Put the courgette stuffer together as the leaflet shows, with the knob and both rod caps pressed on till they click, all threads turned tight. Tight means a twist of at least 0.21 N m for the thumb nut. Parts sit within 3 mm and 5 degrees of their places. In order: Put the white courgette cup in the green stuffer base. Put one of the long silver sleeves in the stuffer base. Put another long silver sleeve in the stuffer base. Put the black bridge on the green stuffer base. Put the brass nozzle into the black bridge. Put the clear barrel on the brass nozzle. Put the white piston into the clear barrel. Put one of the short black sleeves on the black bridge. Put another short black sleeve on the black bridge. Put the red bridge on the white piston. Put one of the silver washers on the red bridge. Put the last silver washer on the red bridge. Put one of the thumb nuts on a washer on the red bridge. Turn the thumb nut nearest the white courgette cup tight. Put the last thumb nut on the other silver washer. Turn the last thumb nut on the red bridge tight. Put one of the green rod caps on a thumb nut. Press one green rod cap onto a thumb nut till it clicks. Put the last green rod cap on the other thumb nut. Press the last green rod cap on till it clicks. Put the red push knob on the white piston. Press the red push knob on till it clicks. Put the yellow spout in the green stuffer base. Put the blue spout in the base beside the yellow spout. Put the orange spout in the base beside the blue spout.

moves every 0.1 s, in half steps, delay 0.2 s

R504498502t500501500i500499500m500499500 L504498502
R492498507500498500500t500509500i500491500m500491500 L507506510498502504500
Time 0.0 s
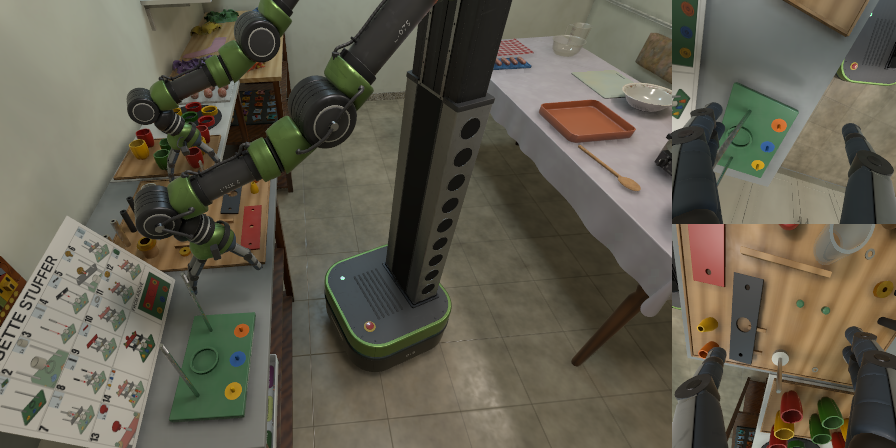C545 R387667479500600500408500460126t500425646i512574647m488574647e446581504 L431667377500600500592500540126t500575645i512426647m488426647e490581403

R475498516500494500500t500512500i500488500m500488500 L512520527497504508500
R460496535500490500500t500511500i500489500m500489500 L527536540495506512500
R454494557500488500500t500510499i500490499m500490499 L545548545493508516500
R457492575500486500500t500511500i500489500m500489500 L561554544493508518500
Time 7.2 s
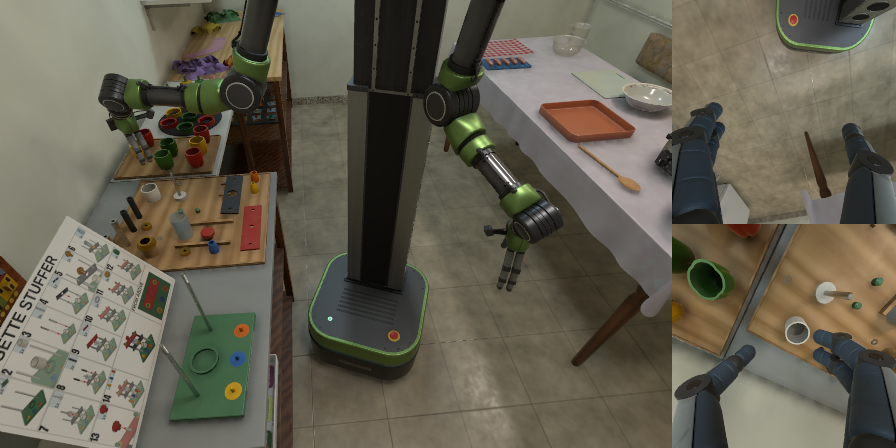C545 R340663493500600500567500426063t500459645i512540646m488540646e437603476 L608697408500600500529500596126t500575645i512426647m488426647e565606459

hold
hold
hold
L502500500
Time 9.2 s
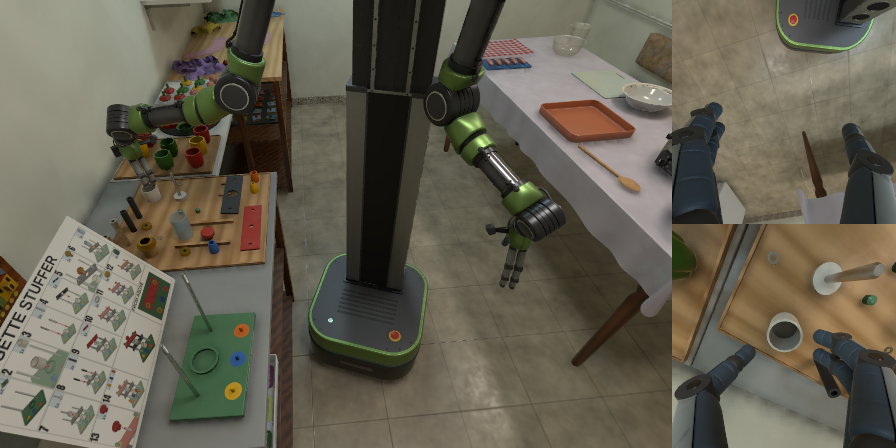C545 R339680487500600500569500427063t500459645i512540646m488540646e434602473 L610697409500600500527500596126t500575645i512426647m488426647e565606460

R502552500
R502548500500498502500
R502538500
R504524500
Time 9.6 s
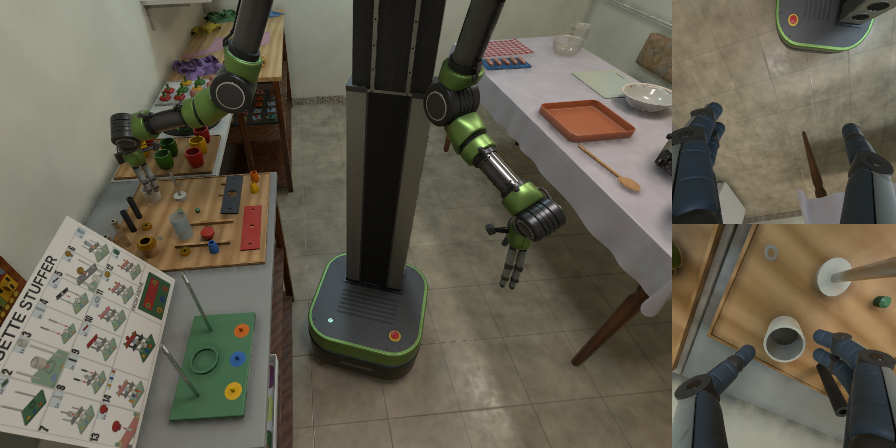C545 R339687486500600500569500427063t500459645i512540646m488540646e432601473 L610697409500600500527500596126t500575645i512426647m488426647e565606460

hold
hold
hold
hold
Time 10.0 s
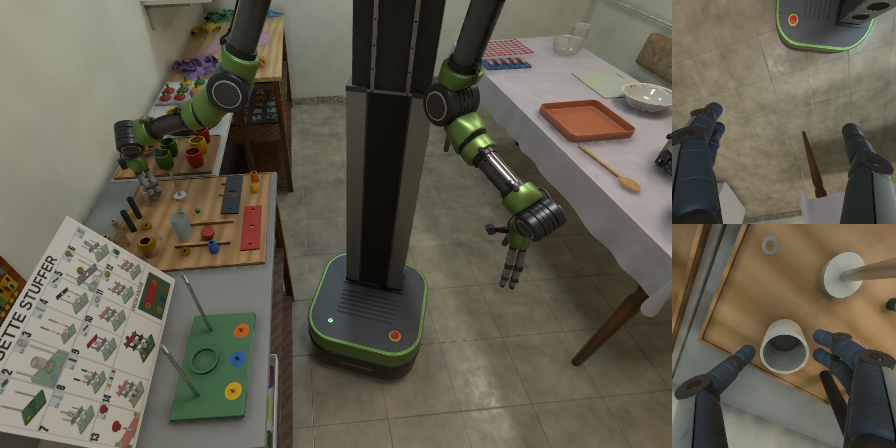C545 R339691486500600500569500428063t500459645i512540646m488540646e430600473 L610697409500600500527500596126t500575645i512426647m488426647e565606460

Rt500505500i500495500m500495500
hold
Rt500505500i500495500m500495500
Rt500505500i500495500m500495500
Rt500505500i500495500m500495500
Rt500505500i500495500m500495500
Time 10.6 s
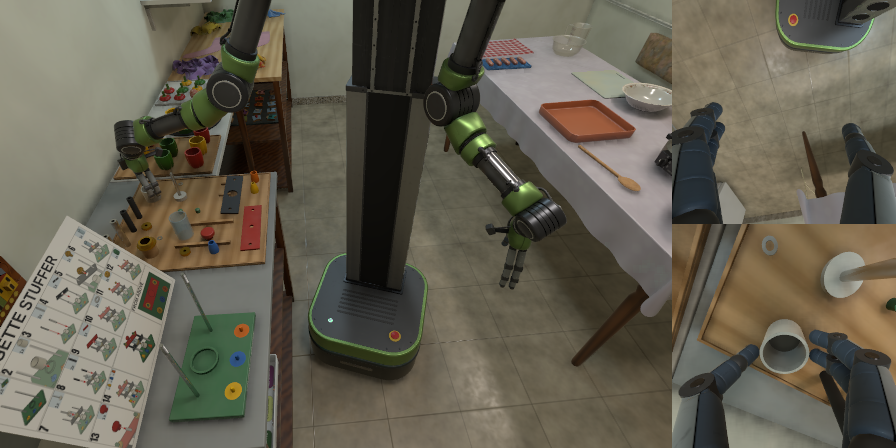C545 R339691486500600500569500428054t500464645i512535646m488535646e430600473 L610697409500600500527500596126t500575645i512426647m488426647e565606460

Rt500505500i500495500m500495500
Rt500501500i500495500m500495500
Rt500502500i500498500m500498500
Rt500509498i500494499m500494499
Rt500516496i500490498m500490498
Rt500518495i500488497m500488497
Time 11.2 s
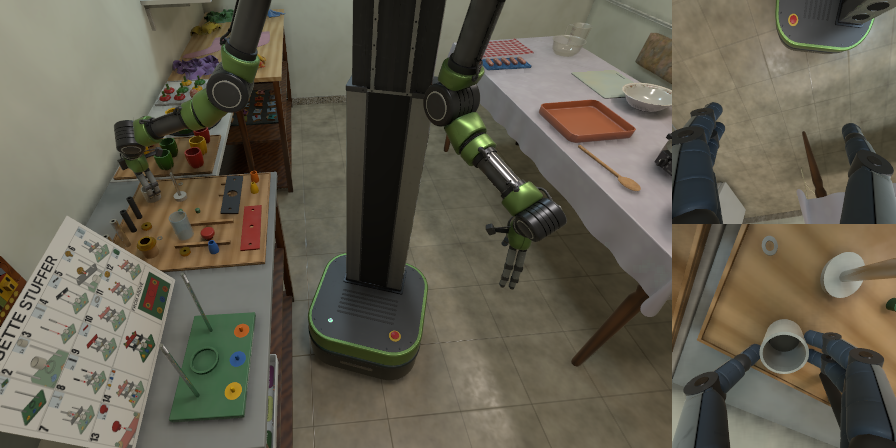C545 R339691486500600500569500428045t500468646i512530647m488530647e430600473 L610697409500600500527500596126t500575645i512426647m488426647e565606460

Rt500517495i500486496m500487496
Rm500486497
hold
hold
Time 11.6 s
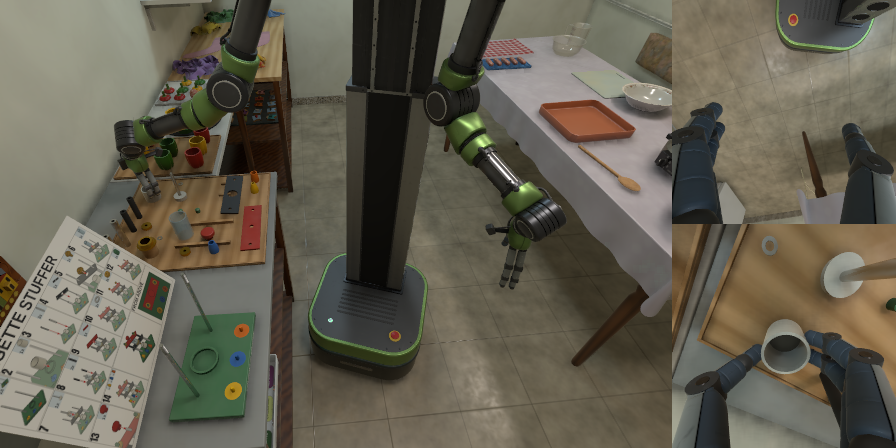C545 R339691486500600500569500428042t500471645i512530647m488530647e430600473 L610697409500600500527500596126t500575645i512426647m488426647e565606460

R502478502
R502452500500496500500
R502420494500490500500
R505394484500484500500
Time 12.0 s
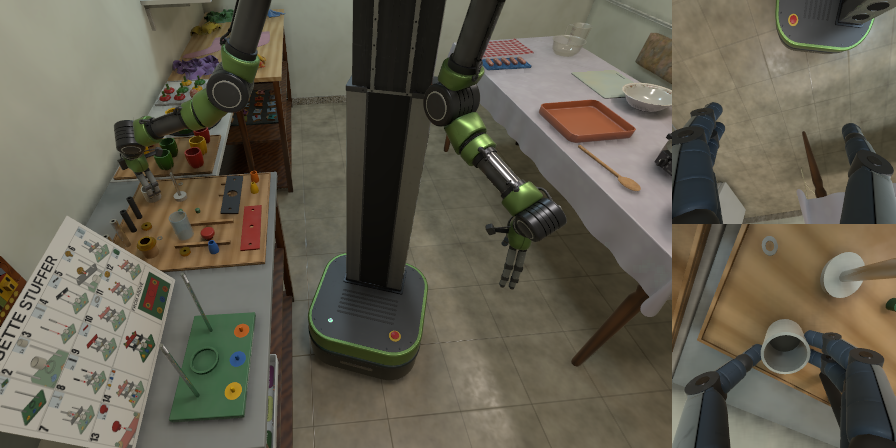C545 R339691486500600500569500428042t500471645i512530646m488529647e431600473 L610697409500600500527500596126t500575645i512426647m488426647e565606460

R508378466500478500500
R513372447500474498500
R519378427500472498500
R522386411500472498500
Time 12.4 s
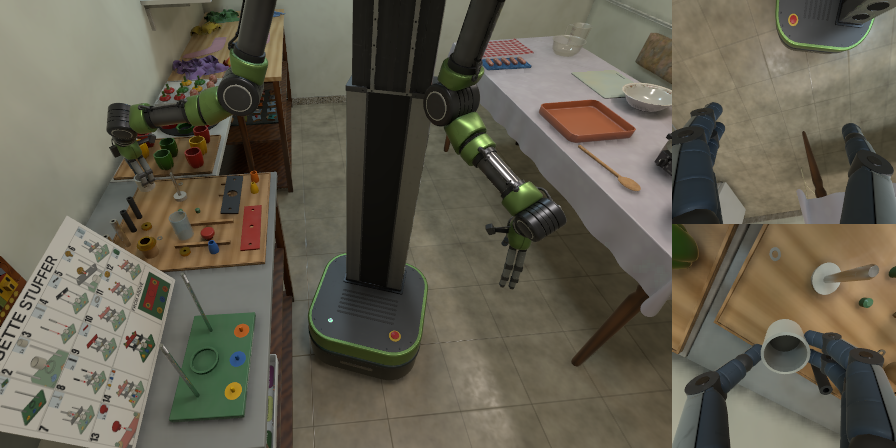C545 R339676484500600500574500433042t500471645i512530646m488529647e437603473 L610697409500600500527500596126t500575645i512426647m488426647e565606460

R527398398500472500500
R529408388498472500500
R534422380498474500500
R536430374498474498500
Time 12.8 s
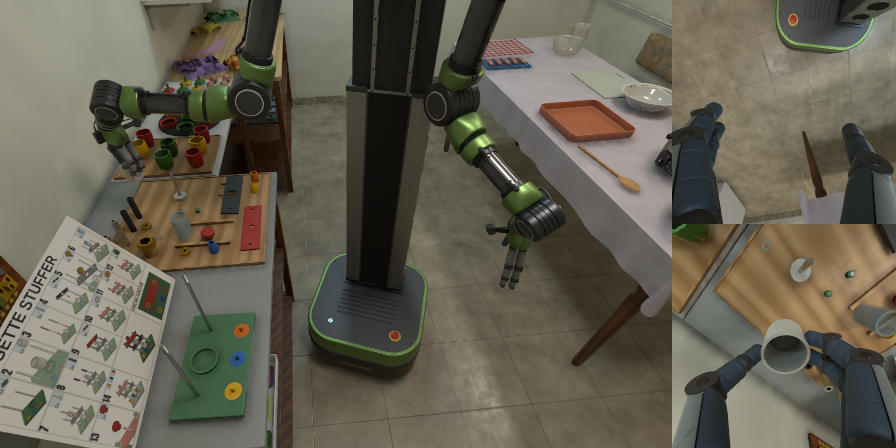C545 R342657471500600501584500445042t500471645i512530646m488529647e443604470 L610697409500600500527500596126t500575645i512426647m488426647e565606460

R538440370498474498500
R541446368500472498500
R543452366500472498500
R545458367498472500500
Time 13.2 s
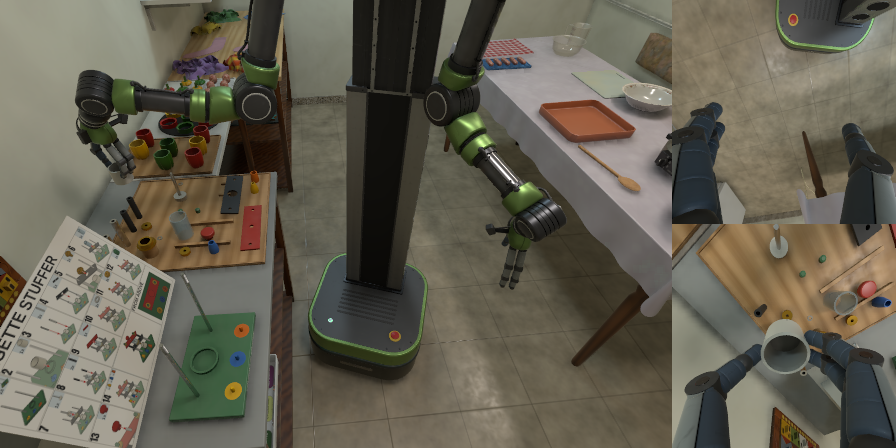C545 R347645451500600500591500459042t500471645i512530646m488529647e445605466 L610697409500600500527500596126t500575645i512426647m488426647e565606460

R547464365498472500500
R551470365498472500500
R553474365498474498500
R555478365498474498500
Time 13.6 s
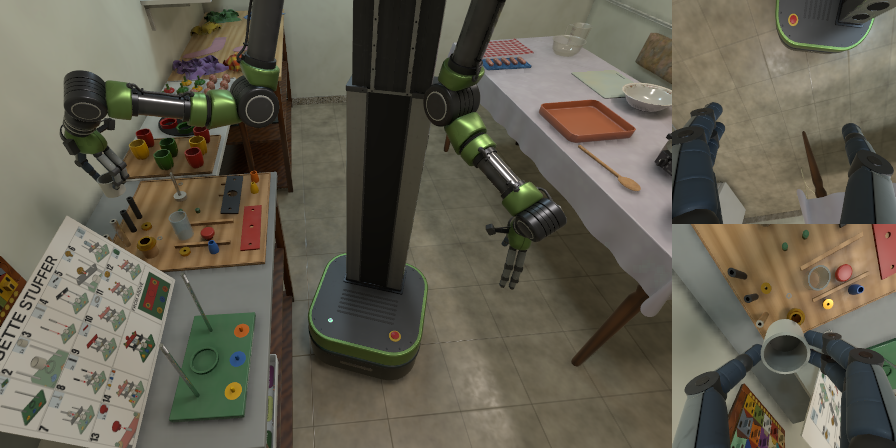C545 R354638428500600500596500474042t500471645i512530646m488529647e446604461 L610697409500600500527500596126t500575645i512426647m488426647e565606460

R557484365498474498500
R559488365498472500500
R563494368498472500500
R565496368498472500500
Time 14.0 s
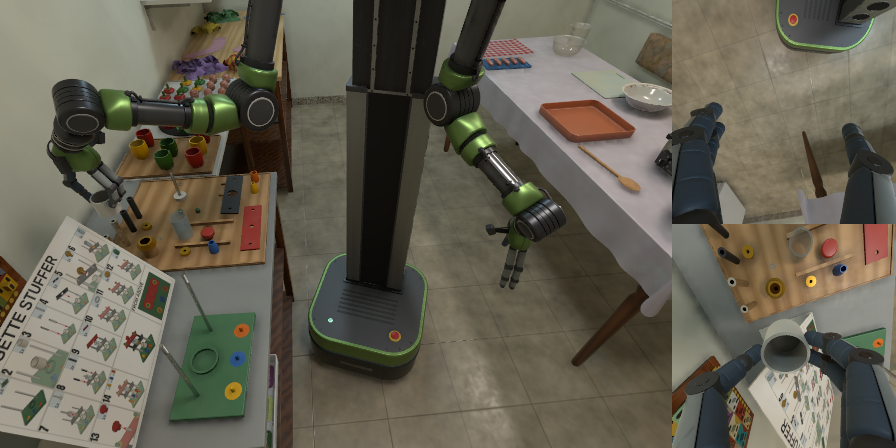C545 R362635406501600500599499488042t500471645i512530646m488529647e445603454 L610697409500600500527500596126t500575645i512426647m488426647e565606460

R569502368500472500500
R570506370500472500500
R574514373498472498500
R576520377498474498500
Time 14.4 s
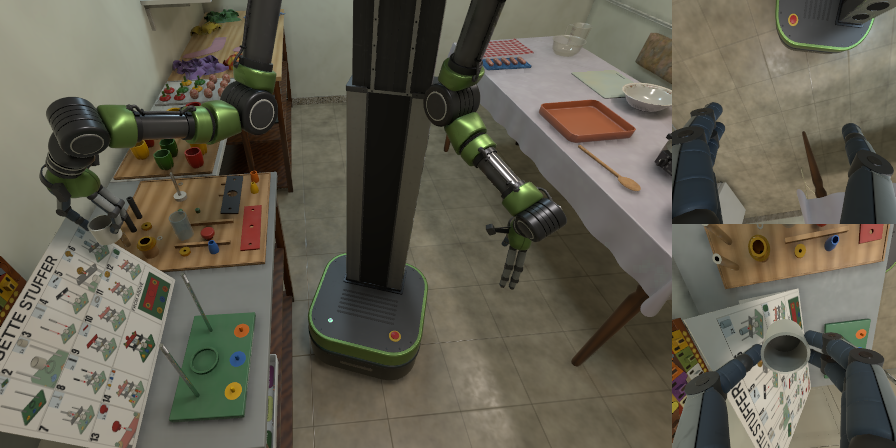C545 R372634384501600500600499504042t500471645i512530646m488529647e445601447 L610697409500600500527500596126t500575645i512426647m488426647e565606460

R582530383498474498500
R583538387498472500500
R589550395498472500500
R592560406498472500500
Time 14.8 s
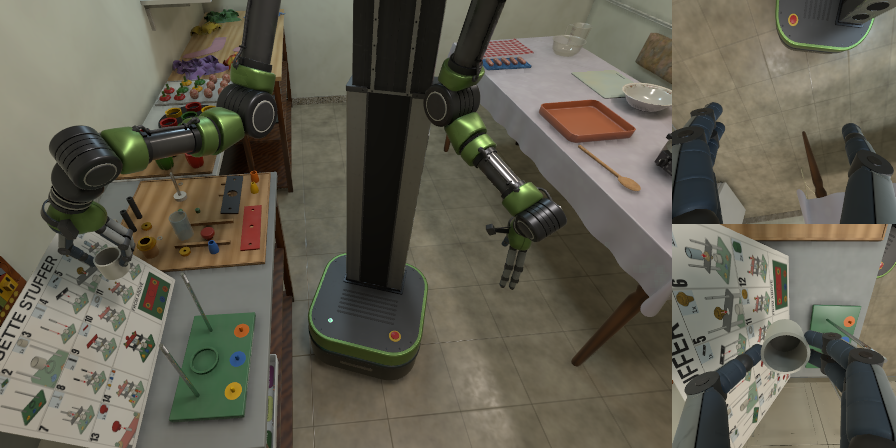C545 R384638363501600501598498519042t500471645i512530646m488529647e447598438 L610697409500600500527500596126t500575645i512426647m488426647e565606460

R595574420498472500500
R594584434498472500500
R593598454498472500500
R588606472498474498500
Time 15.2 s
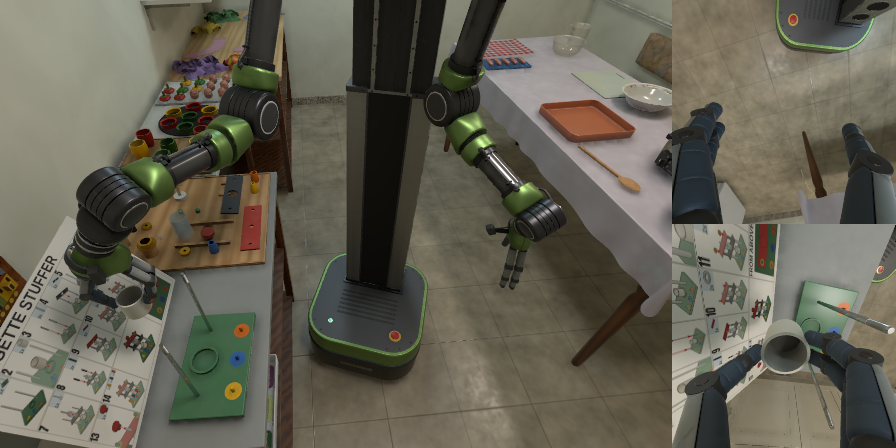C545 R399647347501600501594498535042t500471645i512530646m488529647e450596431 L610697409500600500527500596126t500575645i512426647m488426647e565606460

R581610491500476498500
R568604504498478498500
R547588511498482500500
R529566510498488500500
